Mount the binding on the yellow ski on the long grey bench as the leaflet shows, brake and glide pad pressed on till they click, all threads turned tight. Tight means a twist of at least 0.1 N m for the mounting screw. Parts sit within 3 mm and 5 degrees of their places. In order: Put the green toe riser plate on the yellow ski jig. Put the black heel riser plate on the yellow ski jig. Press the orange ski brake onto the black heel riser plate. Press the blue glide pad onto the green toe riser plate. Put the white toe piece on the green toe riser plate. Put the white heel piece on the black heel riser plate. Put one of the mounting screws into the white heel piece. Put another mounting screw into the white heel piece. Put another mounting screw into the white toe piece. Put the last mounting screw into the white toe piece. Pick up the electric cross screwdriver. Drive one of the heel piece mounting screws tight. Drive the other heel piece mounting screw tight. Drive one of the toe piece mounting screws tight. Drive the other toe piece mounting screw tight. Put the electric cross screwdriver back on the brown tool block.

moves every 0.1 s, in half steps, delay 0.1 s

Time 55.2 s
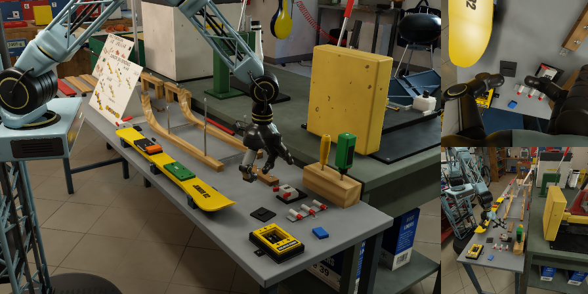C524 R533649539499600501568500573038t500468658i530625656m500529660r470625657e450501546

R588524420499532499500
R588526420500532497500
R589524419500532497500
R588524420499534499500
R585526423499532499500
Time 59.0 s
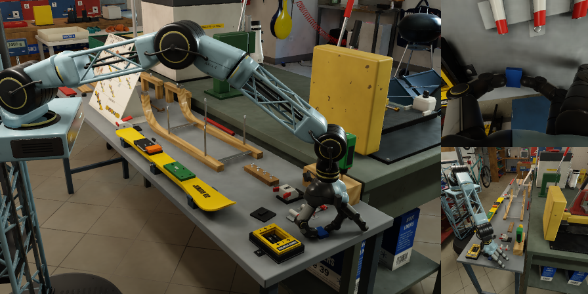C524 R573676506500600500594500533023t500474657i530622660m500521658r470621660e476549533

R497480500t500514494i500492506r500492506
R500464500i500492505r500492506
R500456500i500492505r500492505
R500462500i500493505r500492505
R500476500i500492505r500493504
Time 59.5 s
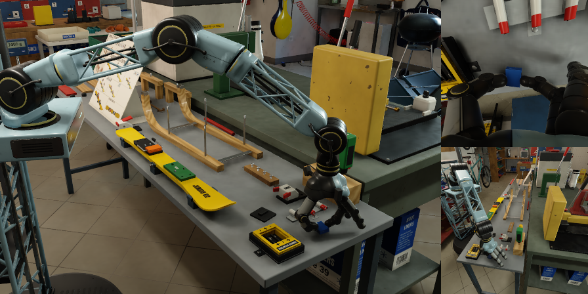C524 R572671506501600499594500533022t500474658i530608670m500520659r470609669e475545534

R500490500i500495503r500493504
Ri500500499
Ri500500499r500496502
Ri500498501r500497501
R492484506500494500500i500494503
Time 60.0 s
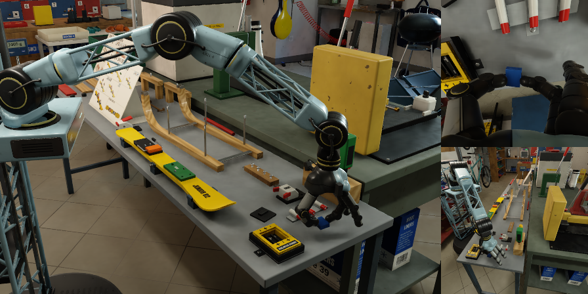C524 R572667506500600500594500533022t500474658i530603673m500520659r470600674e474544534

R479458516500486500500i500494503r500497501
R456444536500474500500
R430458555500466503500
R411478570499460504500i500498501r500498501
R404488574499458504500
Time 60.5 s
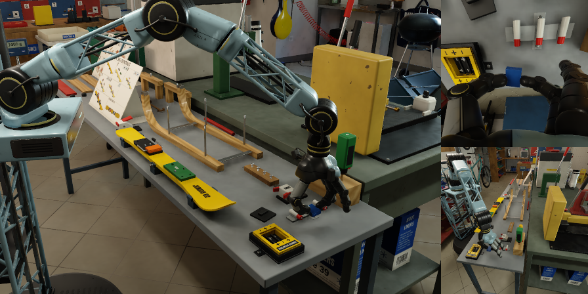C524 R564659512500600500588500548022t500474658i530596676m500520659r470596676e469530536

R402488576499456501500
R404490574500456503500
R405488576499456504500
R405490576499458504500
R405490576497458503500
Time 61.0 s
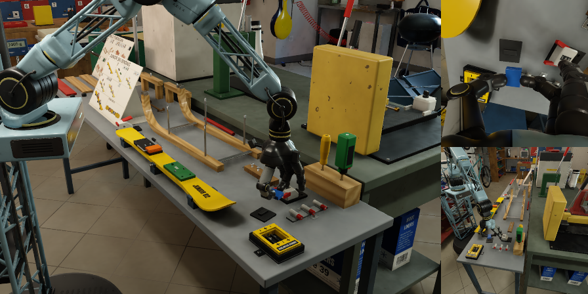C524 R540657531500600498564502577022t500474658i530595676m500520659r470595676e457509542

R405490573499458501500e456444536
R405488576499458501500e456448536
R404490574499458504500
R404490574497458503500
R405490573499458501500
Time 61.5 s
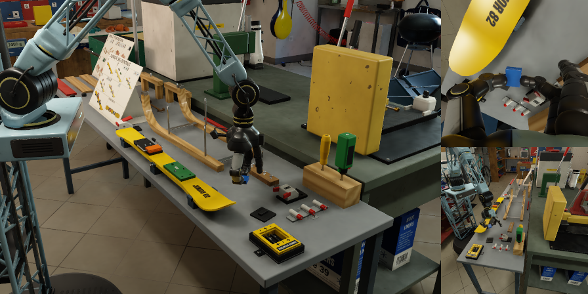C524 R516654550500600496531504595022t500474658i530595677m500520659r470595676e445494551

R404490577499458501500
R404490574499458501500
R404490574499458501500
R404490574499458501500
R404490574499458501500
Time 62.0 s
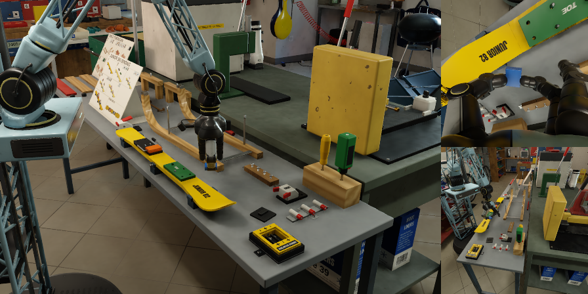C524 R492652568502600494494506600022t500474658i530595677m500520659r470595676e433484559

R405490573499456501500
R405492573497456500500
R405496573497458500500
R416512564499464501500
R441536546499470501500
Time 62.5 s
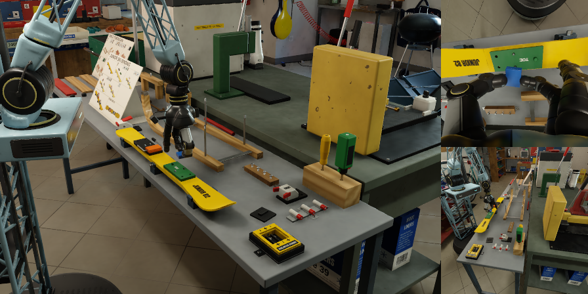C524 R468650587505600493458509590022t500474658i530595677m500520659r470595676e421477571

R467542524500480500500
R486526512
R496506502501498501500
hold
hold
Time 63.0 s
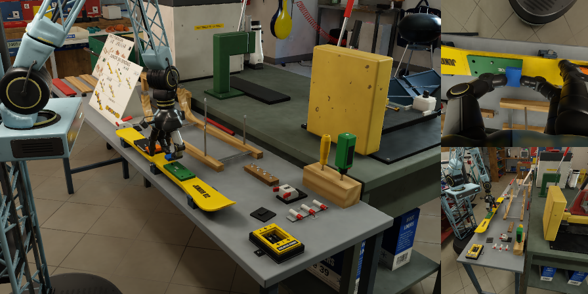C524 R459656593506600493445509583022t500474658i530595677m500520659r470595676e422479579

hold
hold
R501510501496500499500
R503520503493500496500
R502522504
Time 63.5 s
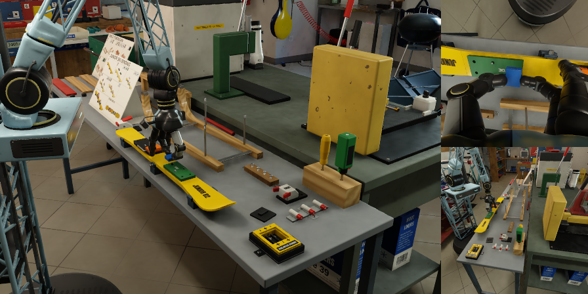C524 R460657593506600493445509583022t500474658i530595677m500520659r470595676e423479579

R501516501
R501512499499500499500
R501514499
hold
hold
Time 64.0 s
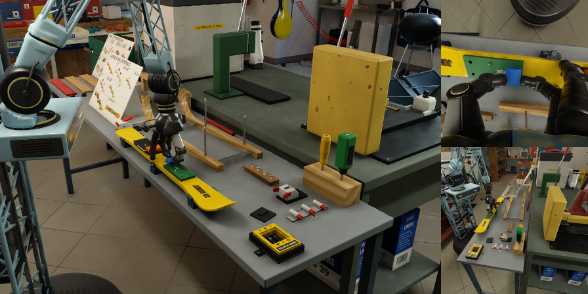C524 R460660594506599491444511582022t500474658i530596676m500520659r470595676e425481584

R500510500
hold
R500508500493502496500
R500504500
R499496501
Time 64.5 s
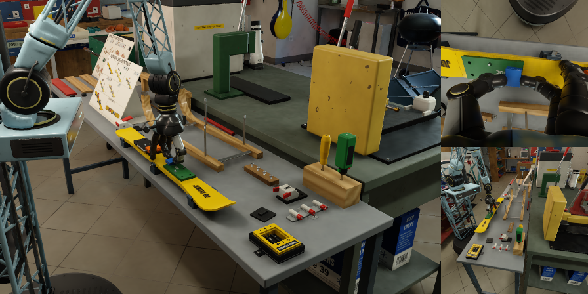C524 R460661594505600493444509583022t500474658i530596676m500520659r470596676e426482582

R499488501
R499480501491502497500
R500478500
hold
hold
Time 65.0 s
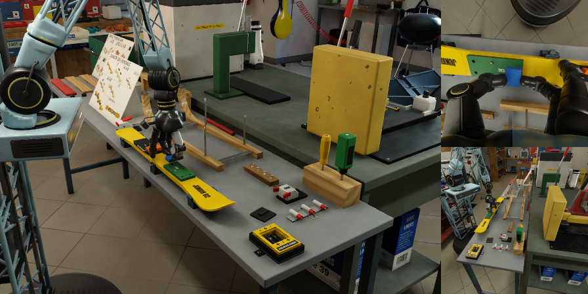C524 R460657594507599489445513583022t500474658i530595677m500520659r470595676e422480584

R500500500
hold
R500502500
R500510497
R500518497
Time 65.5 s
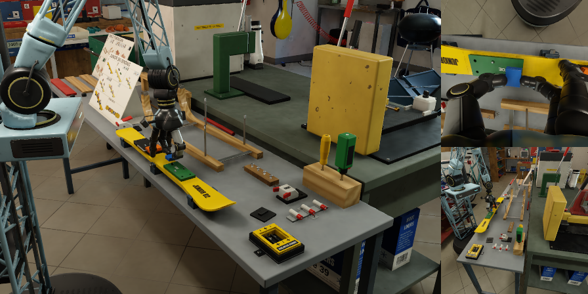C524 R460657594507599488446514583022t500474658i530595677m500520659r470595676e422479584

R499518499
R501514501499498499500
R500512500
R500516500
hold
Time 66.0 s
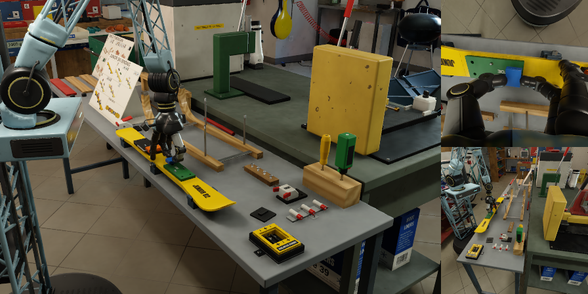C524 R460660593507599490445512583022t500474658i530595676m500520659r470595676e424481585

hold
hold
R499510501491500497500
hold
hold
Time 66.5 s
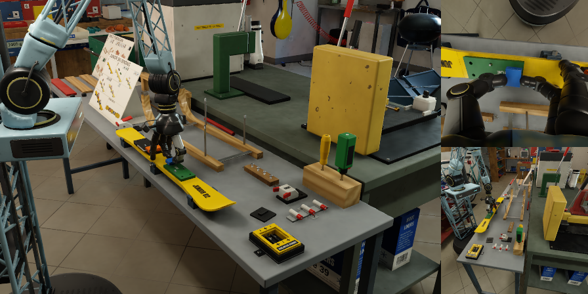C524 R460660593506599492445510583022t500474658i530595676m500520659r470595676e426481583

hold
R499502501
R499494501
R500484503489500498500
R500478503490500499500
R500482503
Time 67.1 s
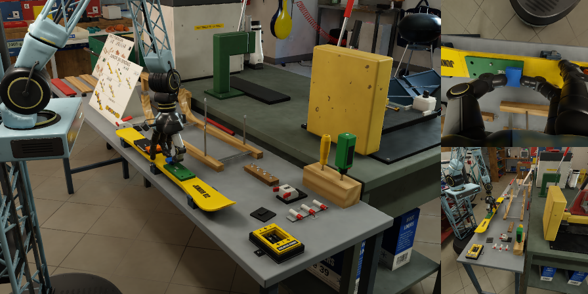C524 R460659593506599489445512583022t500474658i530595677m500520659r470595676e424481584

R500492497
hold
hold
hold
hold
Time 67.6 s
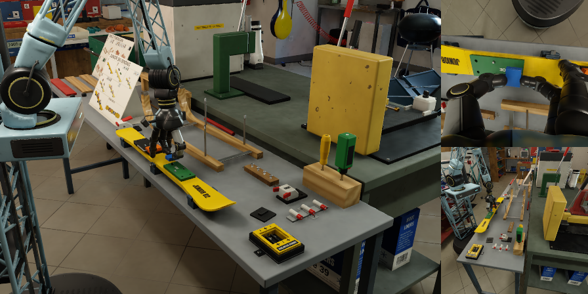C524 R460657593506599486445515582022t500474658i530595677m500520659r470595676e422479585

R500500500
R501502501
hold
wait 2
R499510499
R499522499500502503500
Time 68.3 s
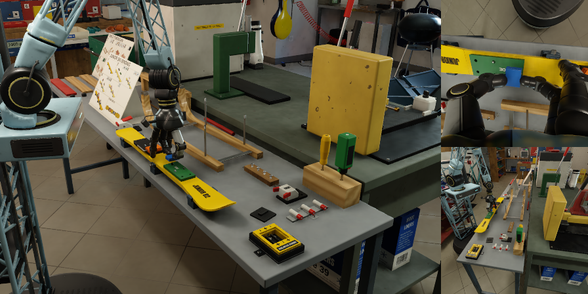C524 R460657594506599486445515582022t500474658i530595677m500520659r470595676e422480585

R497524500
R500518500
hold
hold
hold
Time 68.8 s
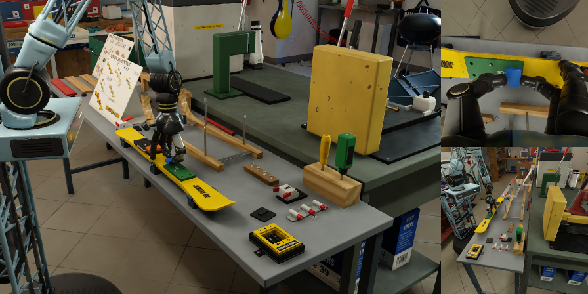C524 R460660593504599490446511583022t500474658i530595677m500520659r470596676e426482583

hold
R499502501
R499492501
R500484500
R500478500496498496500
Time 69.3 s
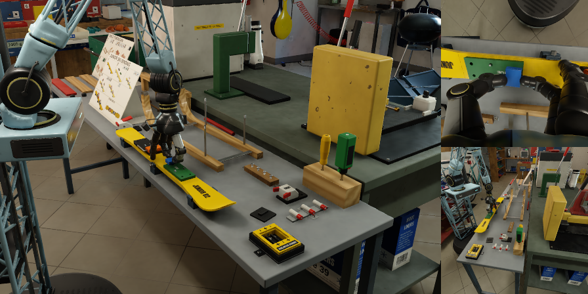C524 R460660593504599489446511583022t500474658i530595677m500520659r470596676e426481583

hold
R500492500499500499500
hold
hold
hold
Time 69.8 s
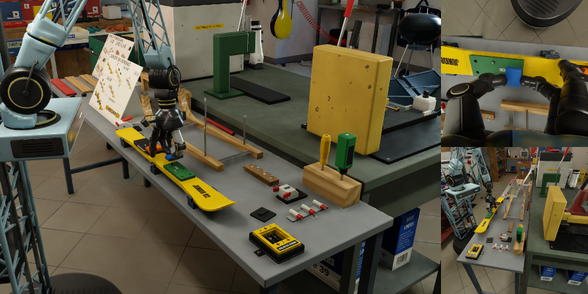C524 R460657594505599487445514583022t500474658i530595677m500520659r470595676e422479584

hold
R500510500
R499520499
R500522500503498500500
R501514501
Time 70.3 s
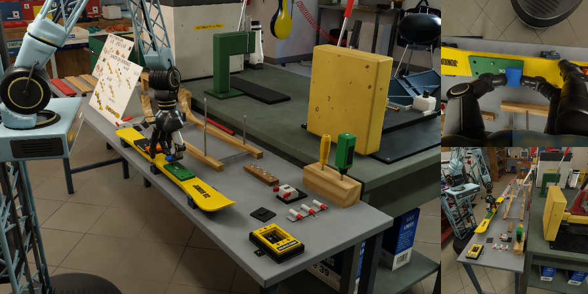C524 R460659593505599487446514583022t500474658i530595677m500520659r470595676e424481585

R501512499
R500514500
R500512500496500499500
hold
hold
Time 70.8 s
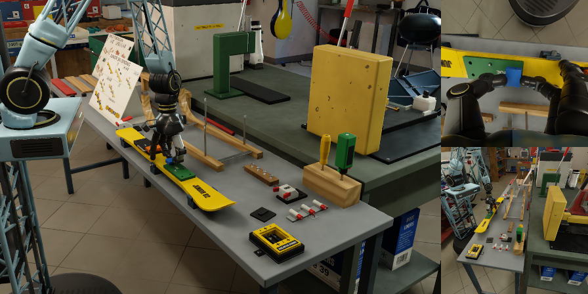C524 R460660593505600491445510583022t500474658i530596676m500520659r470596676e426482582

R499502501
R500492500
R499484501
R499478501491502497500
R500482500
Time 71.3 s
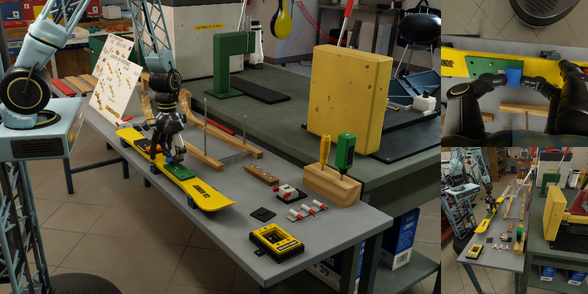C524 R460659594505599490445511583022t500474658i530595676m500520659r470595676e425481583

hold
hold
hold
hold
hold
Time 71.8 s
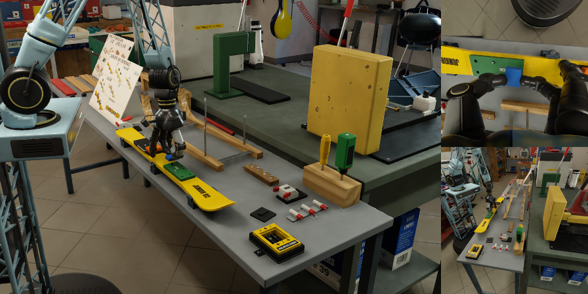C524 R460657594506599487446514583022t500474658i530595676m500520659r470595676e422479584

R499510499501498501500
R499518499
R500520500501498501500
R501514501
R501512499
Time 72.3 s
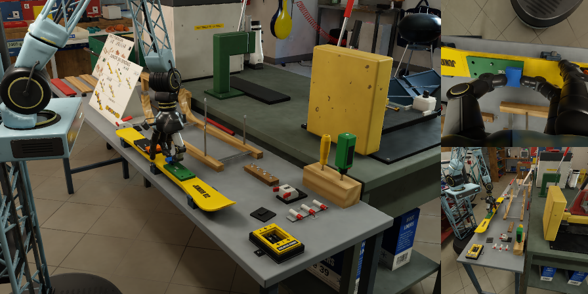C524 R460659594505599488444513582022t500474658i530595677m500520659r470595676e425481585

R500514500
R500514500
hold
hold
hold
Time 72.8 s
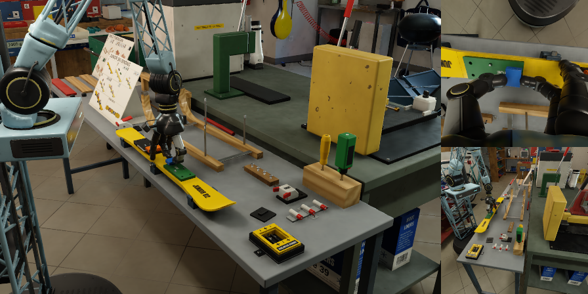C524 R460660593504600491444509582022t500474658i530595676m500520659r470595676e427482581

R499500501
R499492501
R499484501
R499478501494500497500
R500482500497500497500
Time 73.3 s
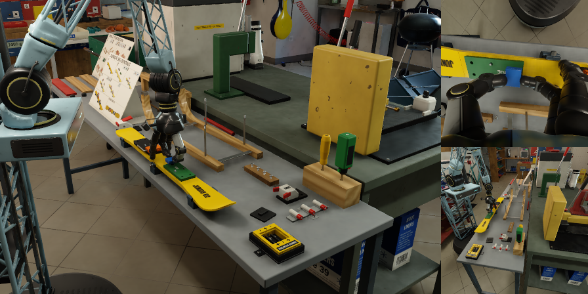C524 R460659593505599489444511582022t500474658i530595676m500520659r470595676e425481582

R501492499497500497500
hold
hold
hold
R499512499500502500500
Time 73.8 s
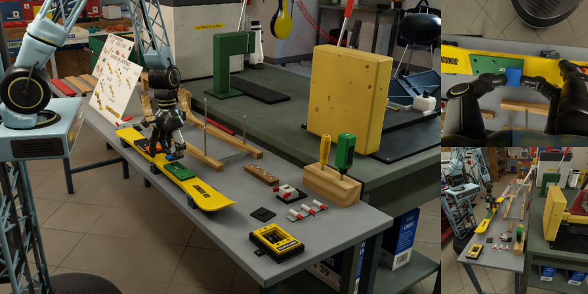C524 R460657593506599488445514582022t500474658i530595676m500520659r470595676e422479584

R499522501
R499526501499502501500
R500518500
hold
R500512500
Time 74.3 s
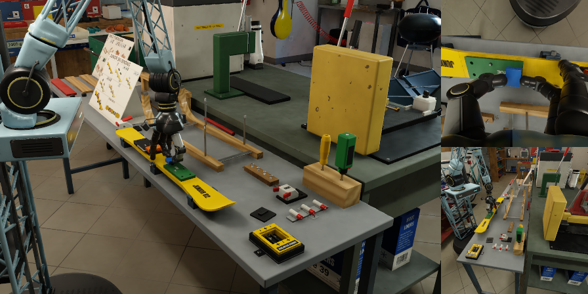C524 R460660593505599489446512583022t500474658i530595676m500520659r470596676e426481584

hold
hold
R500500500
R499492501
R500484503493500496500
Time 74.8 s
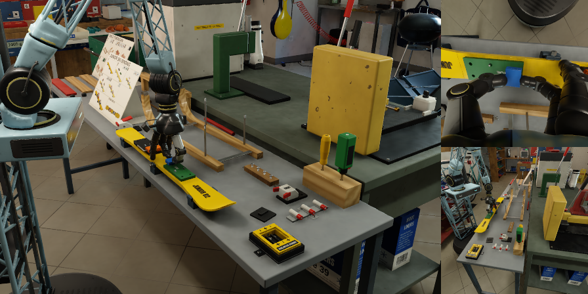C524 R460660593504599491446510583022t500474658i530595676m500520659r470596676e426482582

R500478503494500495500
R501484499
hold
R501500499497500500500
hold
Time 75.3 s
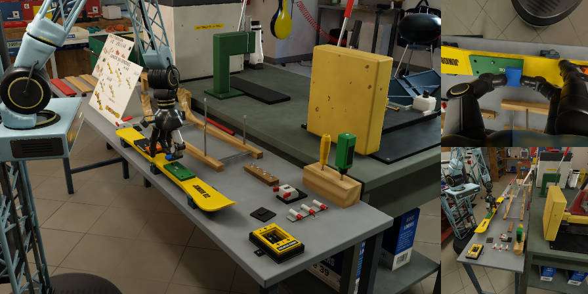C524 R460657594507599487446514583022t500474658i530595676m500520659r470595676e422479585

hold
Ri500514492r500514492
hold
Ri500514492r500514492
Ri500513491r500512492
